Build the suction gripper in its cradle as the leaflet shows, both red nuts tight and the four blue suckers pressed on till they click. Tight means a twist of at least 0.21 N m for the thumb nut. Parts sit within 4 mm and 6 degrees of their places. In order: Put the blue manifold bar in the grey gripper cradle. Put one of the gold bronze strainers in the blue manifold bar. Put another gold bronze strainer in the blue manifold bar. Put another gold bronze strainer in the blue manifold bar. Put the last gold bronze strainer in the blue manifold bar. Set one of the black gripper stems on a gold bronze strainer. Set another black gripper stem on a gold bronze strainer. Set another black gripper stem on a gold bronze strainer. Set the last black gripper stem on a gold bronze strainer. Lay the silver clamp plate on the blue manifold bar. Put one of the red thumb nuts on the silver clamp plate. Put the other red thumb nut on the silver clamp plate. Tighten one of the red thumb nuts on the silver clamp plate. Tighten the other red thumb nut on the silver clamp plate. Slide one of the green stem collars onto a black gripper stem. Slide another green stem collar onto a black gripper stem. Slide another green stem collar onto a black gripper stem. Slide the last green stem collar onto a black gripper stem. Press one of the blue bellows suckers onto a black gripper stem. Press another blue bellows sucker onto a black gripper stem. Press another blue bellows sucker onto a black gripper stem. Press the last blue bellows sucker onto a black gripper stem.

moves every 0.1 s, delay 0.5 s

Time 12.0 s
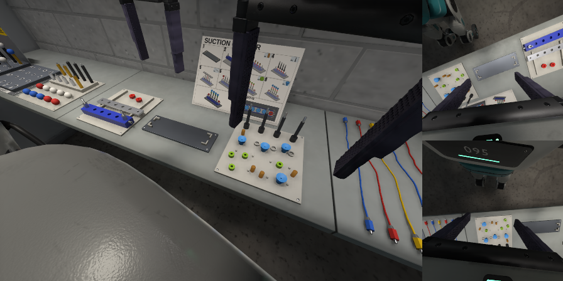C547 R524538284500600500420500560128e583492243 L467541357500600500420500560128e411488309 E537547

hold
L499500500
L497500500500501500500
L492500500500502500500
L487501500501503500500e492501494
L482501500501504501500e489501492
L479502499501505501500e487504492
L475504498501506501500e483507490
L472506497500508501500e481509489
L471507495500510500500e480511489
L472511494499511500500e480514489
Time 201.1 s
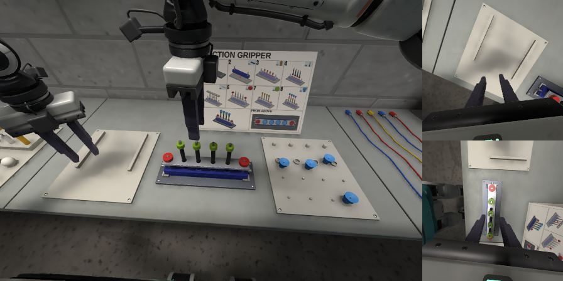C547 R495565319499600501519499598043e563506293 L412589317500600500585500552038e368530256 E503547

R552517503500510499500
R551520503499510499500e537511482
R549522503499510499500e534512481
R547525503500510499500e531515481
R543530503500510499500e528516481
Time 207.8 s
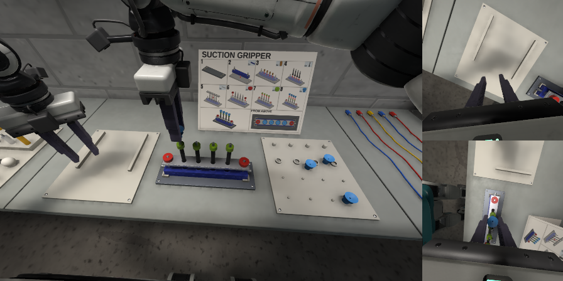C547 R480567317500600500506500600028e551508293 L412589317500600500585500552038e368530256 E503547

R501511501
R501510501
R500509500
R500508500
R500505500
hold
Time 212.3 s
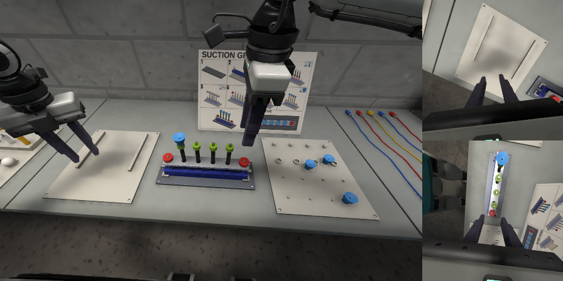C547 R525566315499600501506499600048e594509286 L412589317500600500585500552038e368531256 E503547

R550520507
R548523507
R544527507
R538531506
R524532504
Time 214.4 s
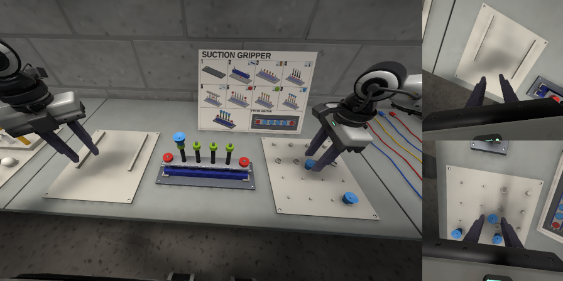C547 R582603321500600500506500600048e627531261 L412589317500600500585500552038e368530256 E503547

R500500500500500500460
R500500500500500500460
R500500500500500500461
hold
hold
hold
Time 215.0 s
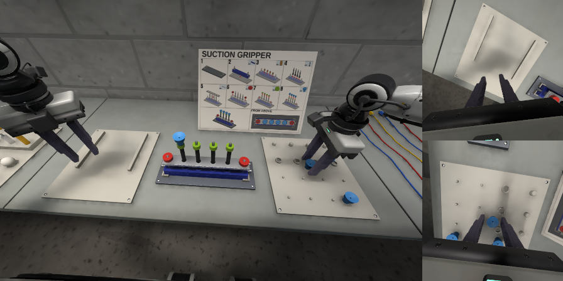C547 R582608321500600500506500600048e627532262 L412588317500600500585500552038e368530256 E503547

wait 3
R500490500
R500477500
R500463500
R498454500
R489453500
R478457499
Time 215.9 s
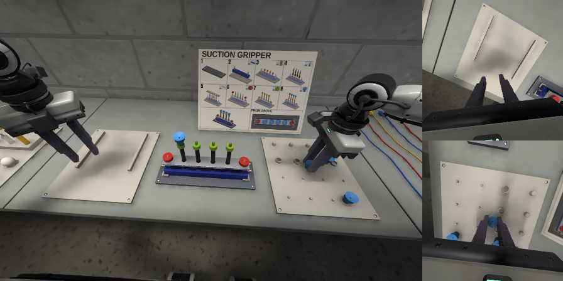C547 R582608321500600500506500600024e627532262 L412588317500600500585500552038e368530256 E503547

R467463499
R458469498e480480522
R453476498e476480524
R450480498
R449483498
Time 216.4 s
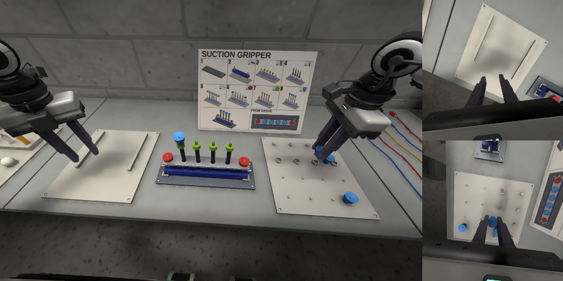C547 R580588321500600501506499600024e626526262 L412588317500600500585500552038e368530256 E503547

R449484498
R449486498
R448486498
R448487498e461485518
R448488497e459485515
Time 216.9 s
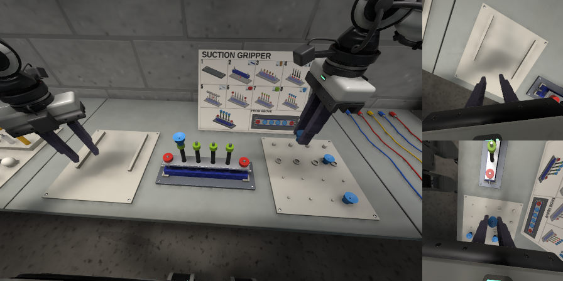C547 R557572320501600500506500600024e615516274 L412589317500600500585500552038e368530256 E503547

R448490497
R447492498
R447494498
R450498498
R459506499
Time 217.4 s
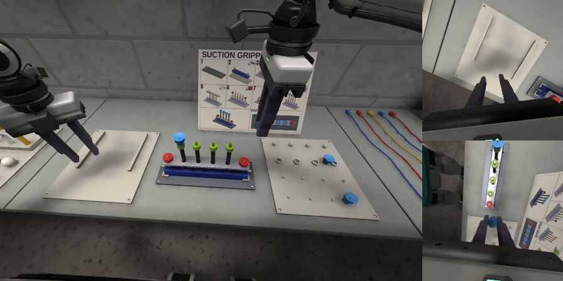C547 R528564318501600500506500600024e594509286 L412589317500600500585500552038e368530256 E503547

R470513499
R483517500
R494516500
R499510500
hold
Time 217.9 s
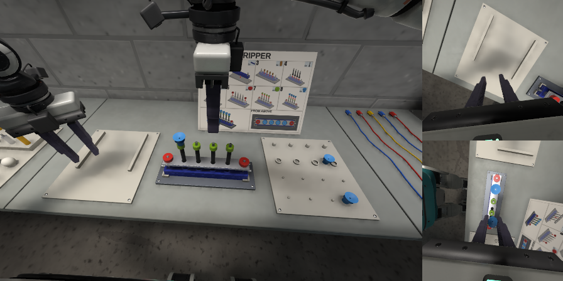C547 R500560317501600499506500600024e569504292 L412589317500600500585500552038e368530256 E503547

R500500500
hold
hold
hold
R500506500
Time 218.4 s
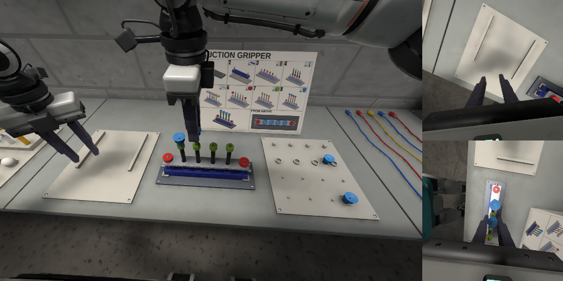C547 R491567317500600500506500600025e562508294 L412589317500600500585500552038e368530256 E503547

R500512500
R501515500
R501514500
R500509500
hold
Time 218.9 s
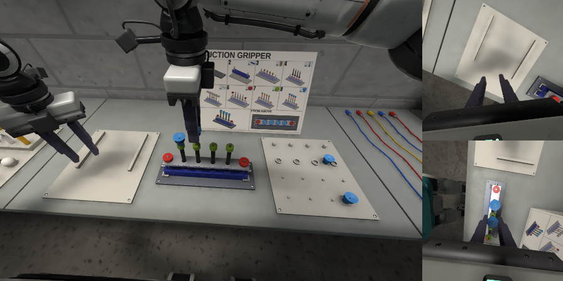C547 R491568317500600500506500600029e562508294 L412589317500600500585500552038e368530256 E503547

hold
R500504500
R500507500
R500509500
R500511500
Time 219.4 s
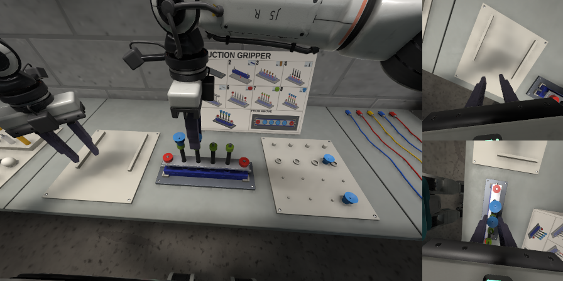C547 R491574317500600500506500600029e563511295 L412589317500600500585500552038e368531256 E503547

R500511500
R500510500
R500506500
R500502500
R500500500
R500498500
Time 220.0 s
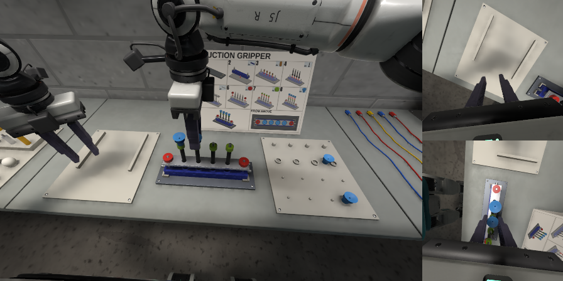C547 R491574317500600501506500600029e563511295 L412589317500600500585500552038e368531257 E503547

hold
R500498500
hold
hold
R500498500500500500519
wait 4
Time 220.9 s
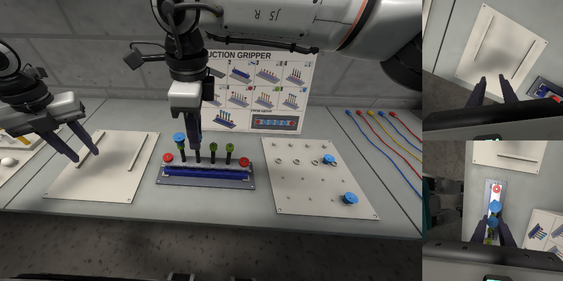C547 R491574317500600500506500600029e563511295 L412589317500600500585500552038e368530256 E503547

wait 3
R504490499
R511481498
R527479497e525487493
R542484496
R552490495
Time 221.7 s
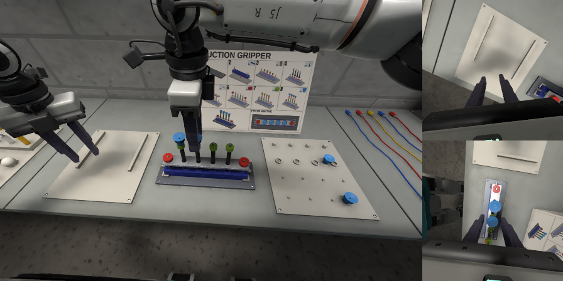C547 R491573317500600500506500600048e563510295 L412589317500600500585500552038e368530256 E503547

R555496493
R556500493
R555502493
R555504492
R556506490e545510474
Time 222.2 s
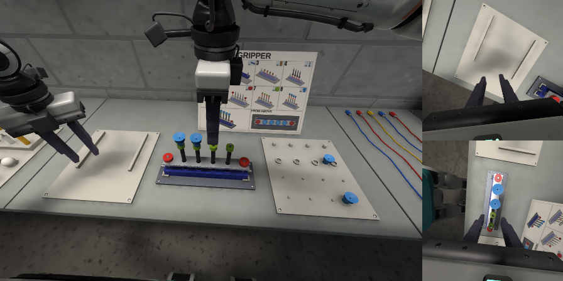C547 R505565315500600501506499600048e573506292 L412589317500600500585500552038e368531256 E503547

R555509489e543510470
R554511488
R553512487
R552513485
R551515484
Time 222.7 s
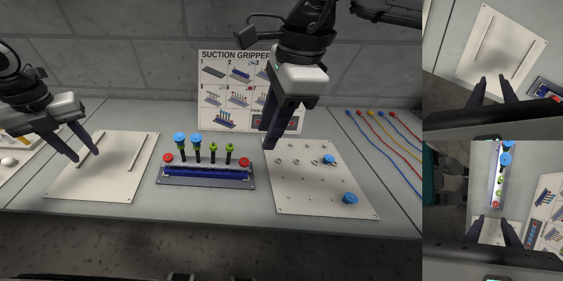C547 R535565311499600501506499600048e601510282 L412589317500600500585500552038e368530256 E503547

R551517483
R550520483
R548522483
R545525484
R541529486
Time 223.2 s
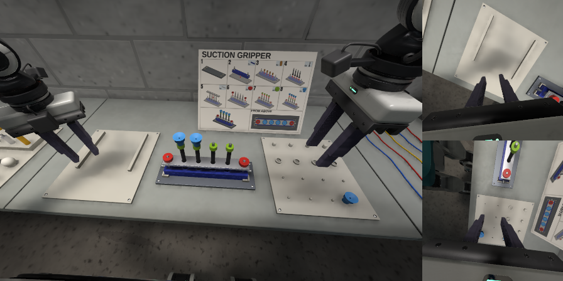C547 R565572304499600500506500600048e624518263 L412589317500600500585500552038e368530256 E503547

R528532490
R515532495
R506528498
R501523500
R500513500
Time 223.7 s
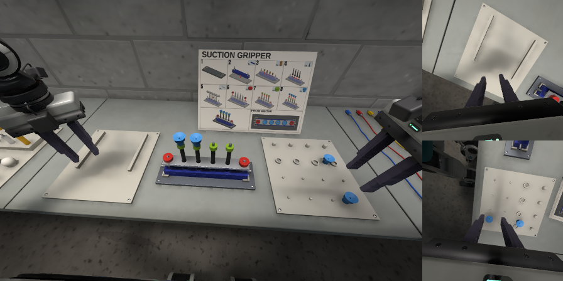C547 R591584295499600500506500600048e636529239 L412589317500600500585500552038e368530256 E503547

R500504500
hold
hold
hold
R500508500
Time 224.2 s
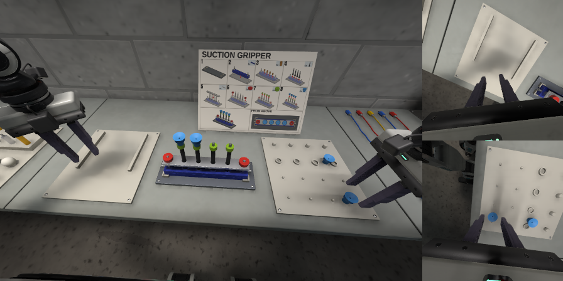C547 R597599293500600500506500600048e638534230 L412589317500600500585500552038e368530256 E503547

R500517500
R500520500
R500518500
R500511501
hold
R500500500
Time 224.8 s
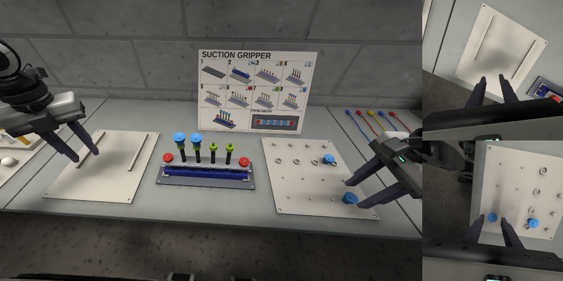C547 R597601293500600500506500600048e638534230 L412589317500600500585500552038e368530256 E503547

R500500500500500500460
R500500500500500500460
R500500500500500500460
hold
hold
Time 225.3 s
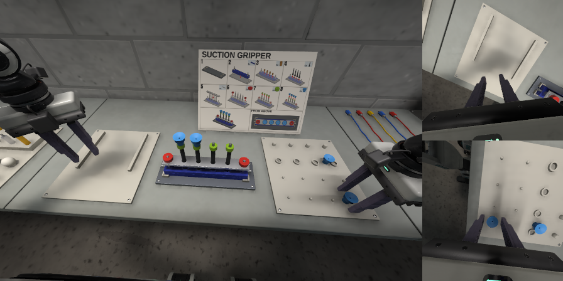C547 R597608293500600500506500600048e638535230 L412589317500600500585500552038e368530256 E503547

R500500500500500500468
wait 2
R500488500
R500475500
R499462500
R496454501e499490505
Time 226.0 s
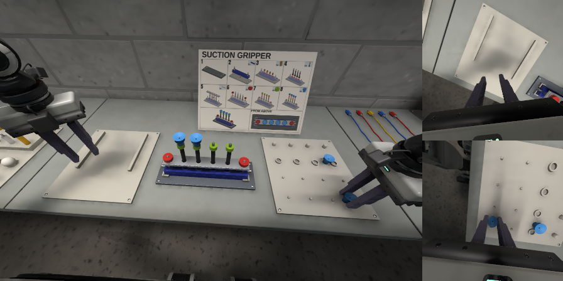C547 R597608293500600500506500600025e638535230 L412589317500600500585500552038e368530256 E503547

R486452503e497487516
R475457506e495483526
R464464509e490482538
R456470512e486479543
R451477512
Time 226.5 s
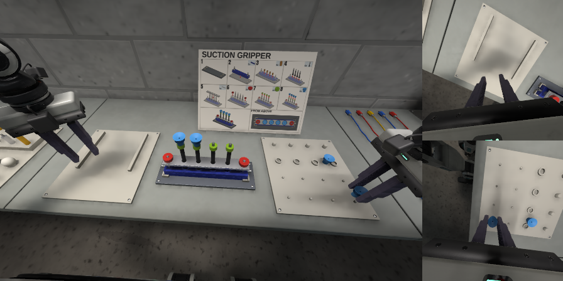C547 R597596293500600501506499600025e638534230 L412589317500600500585500552038e368531256 E503547

R448481513
R447484513
R447485513
R447486513e466480538
R447487513e463479534
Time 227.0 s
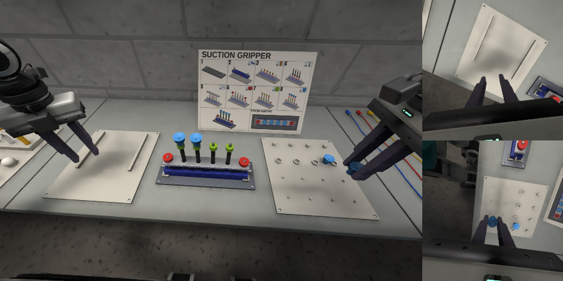C547 R579575297501600500506500600025e634525245 L412589317500600500585500552038e368530256 E503547

R447488513
R447489514
R447490513
R447491513
R446494513
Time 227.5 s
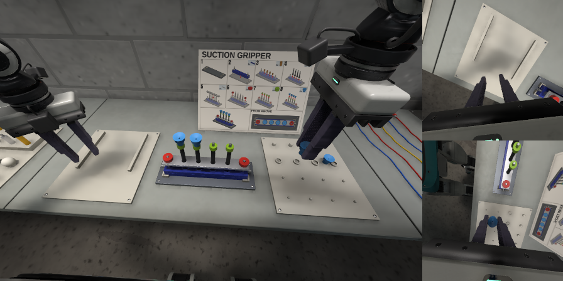C547 R550566304501600499506501600025e618514269 L412589317500600500585500552038e368531256 E503547

R448498513
R456506512e460497511
R467513509
R481516506
R493517503
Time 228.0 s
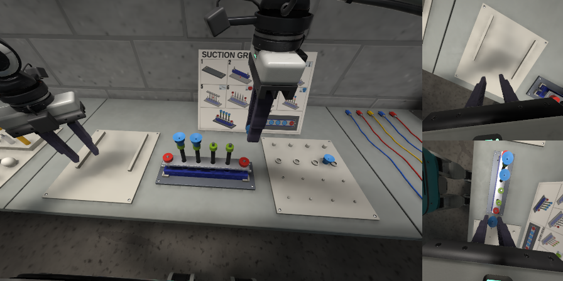C547 R521560312501600499506501600025e593506286 L412589317500600500585500552038e368530256 E503547

R499511501
hold
hold
hold
hold
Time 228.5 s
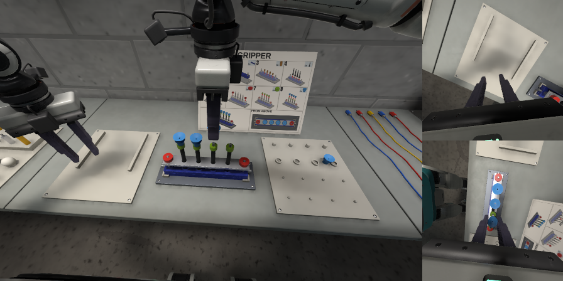C547 R502566316500600500506500600025e573506292 L412589317500600500585500552038e368530256 E503547

hold
hold
R501506500
R501512500
R501515500
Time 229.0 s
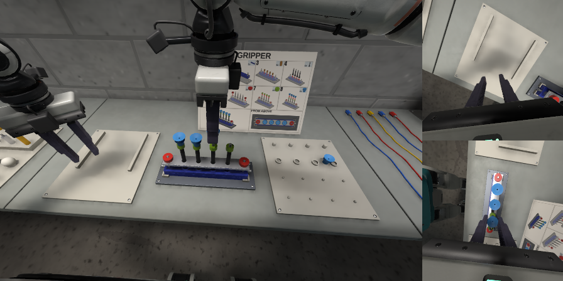C547 R502567316500600500506500600029e573507292 L412589317500600500585500552038e368530256 E503547

R500514501
R500509500
hold
hold
hold
R500504500
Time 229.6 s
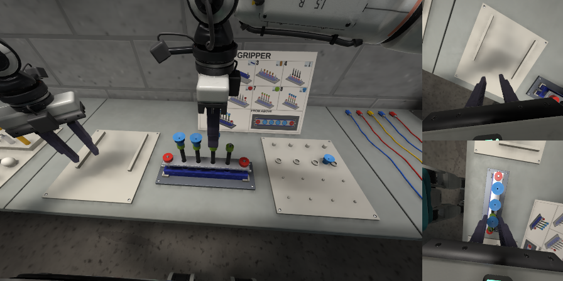C547 R502572316500600500506500600030e574509293 L412589317500600500585500552038e368530256 E503547

R500507500
R500509500
R500510500
R501510501
hold
R501506501
R501502500
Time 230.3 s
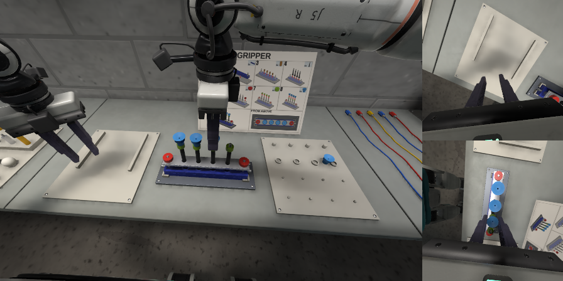C547 R502574316500600500506500600031e574510294 L412589317500600500585500552038e368531256 E503547

R500500501
R500498501
hold
R500498500
hold
hold
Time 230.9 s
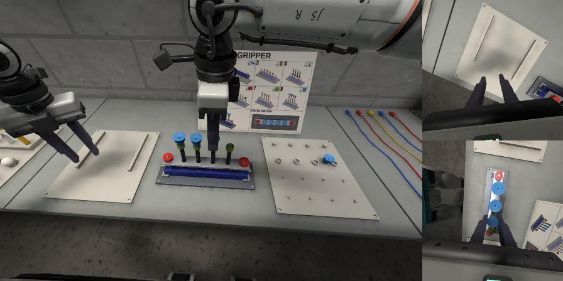C547 R502574316500600499506501600031e574510294 L412589317500600500585500552038e368530256 E503547

R500498500501501500517
hold
hold
hold
hold
hold
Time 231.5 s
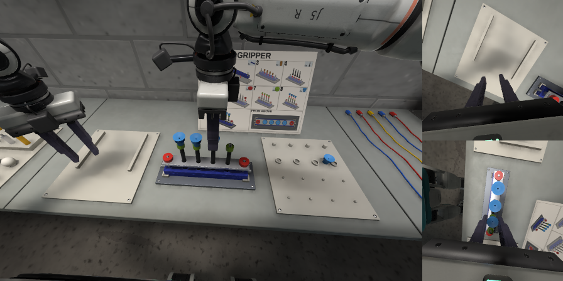C547 R502574316500600499506501600031e574510293 L412589317500600500585500552038e368530256 E503547

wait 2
R503492500
R507483500
R520480500
R534482499
R545488499
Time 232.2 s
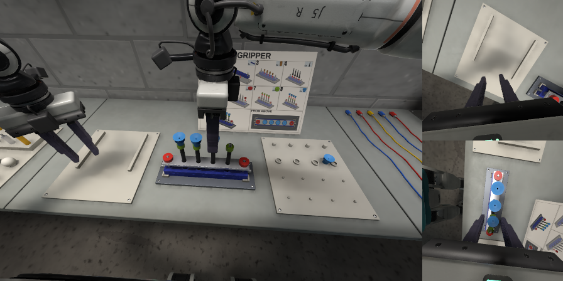C547 R502573316500600500507500600048e574510293 L412589317500600500585500552038e368530256 E503547

R551494499
R553499499e544504481
R553502499e541505479
R553504500
R553506502
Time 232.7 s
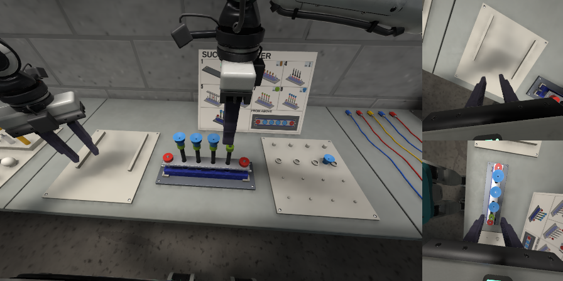C547 R513565316500600501507499600048e581507291 L412589317500600500585500552038e368530256 E503547

R552509504
R552511505
R551513507
R550515509e522511478
R549517510
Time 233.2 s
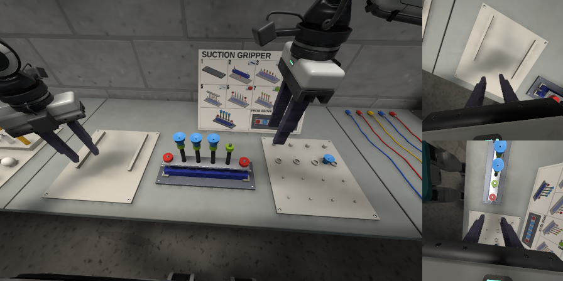C547 R543565316499600501507499600048e605510280 L412589317500600500585500552038e368530256 E503547

R549518511
R548521511
R546524510
R541527509
R535530509
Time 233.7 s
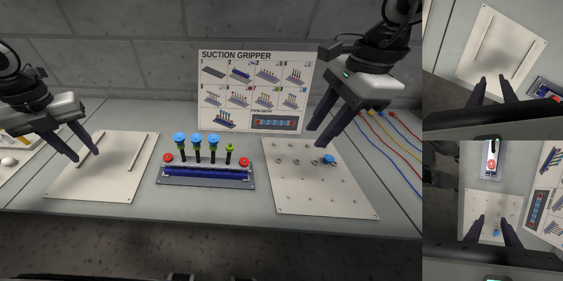C547 R571572320499600500507500600048e621518267 L412589317500600500585500552038e368531256 E503547

R522532506
R510532502
R503526500
R500518500
R499509501500500500500e499500502
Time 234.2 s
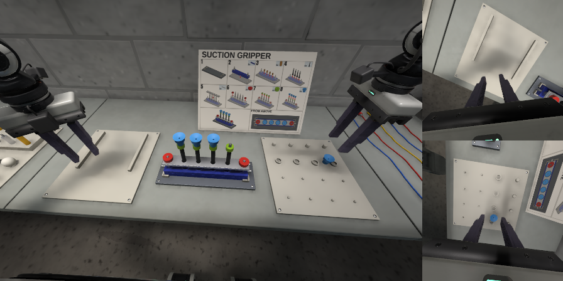C547 R595586325499600500507500600048e628526259 L412589317500600500585500552038e368531256 E503547

R499503500e499498502
Re500499500
R500500500
hold
hold
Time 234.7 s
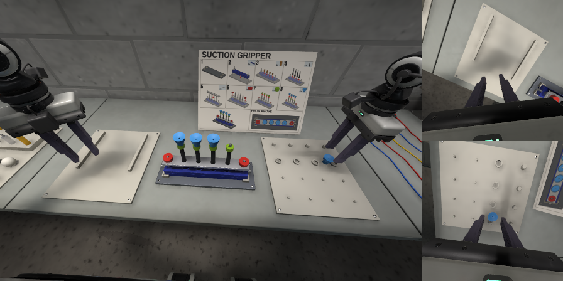C547 R600599326500600500507500600048e630531257 L412589317500600500585500552038e368530256 E503547

R500508500
R500517500
R500521499
R500518500
R500511500
hold
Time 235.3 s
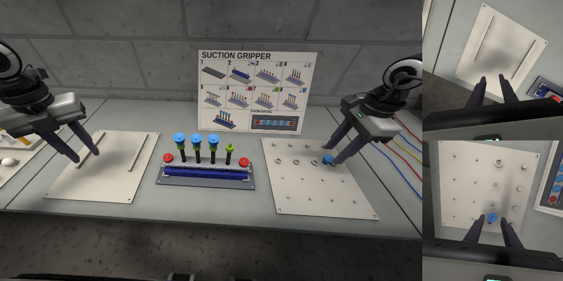C547 R600600326500600500507500600048e629531257 L412589317500600500585500552038e368531256 E503547

hold
R500500500500500500460
R500500500500500500460
R500500500500500500460
R500500500500500500460
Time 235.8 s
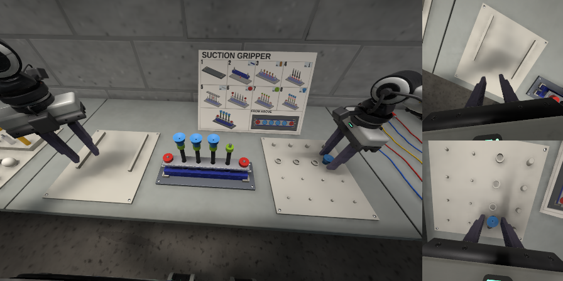C547 R599609326500600500507500600048e629533258 L412589317500600500585500552038e368531256 E503547

R500500500500500500490
R501501500500500500490
R501500500500500500490
R500500500500500500490
hold
hold
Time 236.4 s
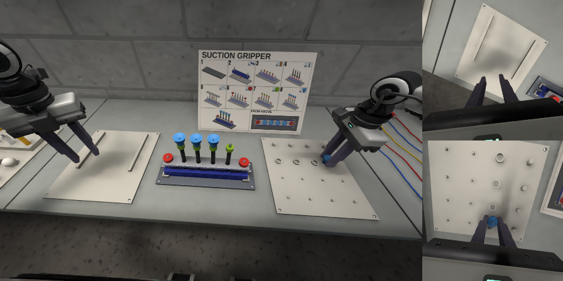C547 R599609326500600500507500600026e629533258 L412589317500600500585500552038e368531256 E503547

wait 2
R500487500
R500472500
R499458500
R496451499e498481500
R484452498e495480505
R472456496
R461464495
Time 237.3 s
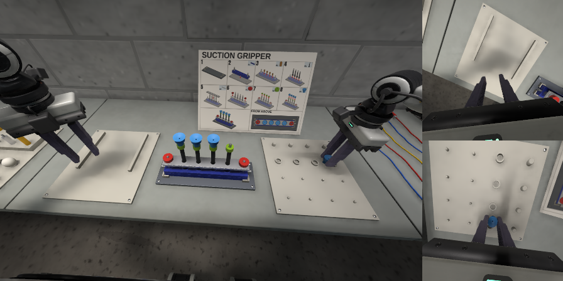C547 R599607326500600500507500600025e629533257 L412589317500600500585500552038e368531256 E503547

R454471495
R450477494
R448480494
R447483493
R447484493e475483522
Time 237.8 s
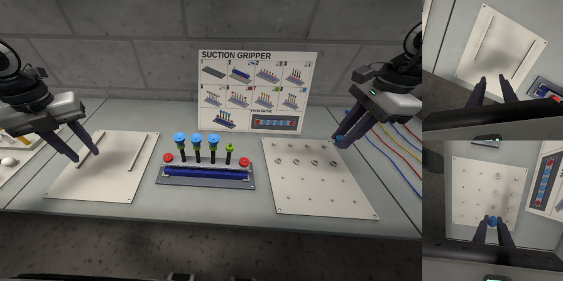C547 R593582325500600500507500600025e628524259 L412589317500600500585500552038e368530256 E503547

R446485493
R446486493
R446488494
R446489494
R445492493
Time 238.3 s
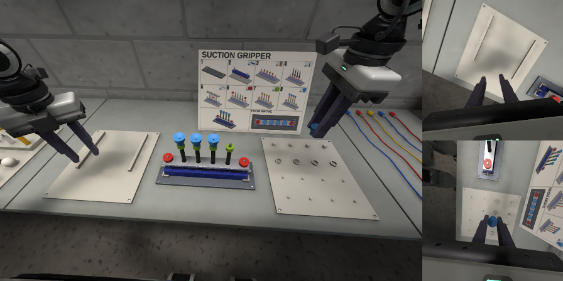C547 R566569322500600500507500600025e618517271 L412589317500600500585500552038e368530256 E503547

R446495493e461487515
R454503495
R465511496
R479517497
R491518499
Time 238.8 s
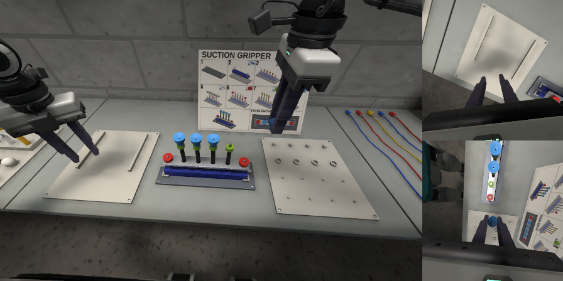C547 R536562318500600500507500600025e600509283 L412589317500600500585500552038e368530256 E503547

R498511500
R500504500
hold
hold
hold
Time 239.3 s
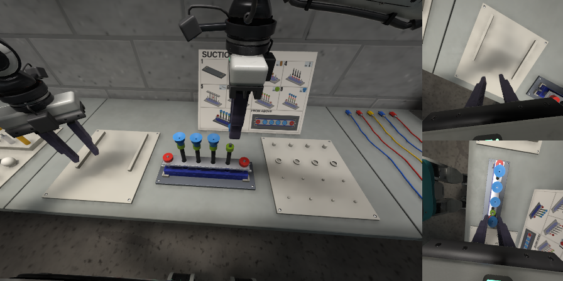C547 R514564315500600500507500600025e584506289 L412589317500600500585500552038e368530256 E503547

hold
hold
R500505500
R500512500
R500515500
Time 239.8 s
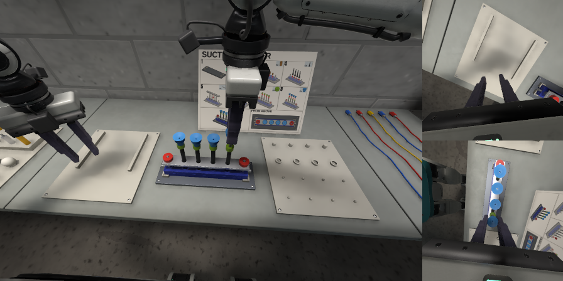C547 R513567315500600500507500600028e584508290 L412589317500600500585500552038e368530256 E503547

R500514500
R500509500
hold
hold
R501504500
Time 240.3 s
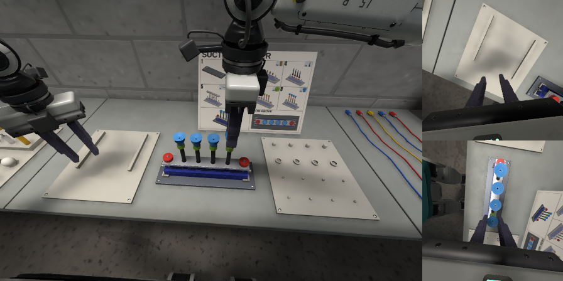C547 R513571315500600500507500600029e584509290 L412589317500600500585500552038e368530256 E503547

R501506500
R500509500
R500510500
R501511500
R501510500
R501506500
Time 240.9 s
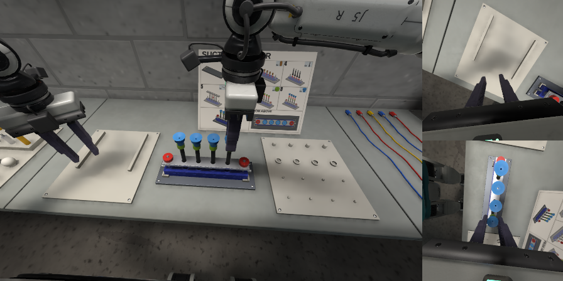C547 R513574315500600500507500600030e585511291 L412589317500600500585500552038e368530256 E503547

R501502500
R500500500
R500498500
R501497500
hold
R500498500
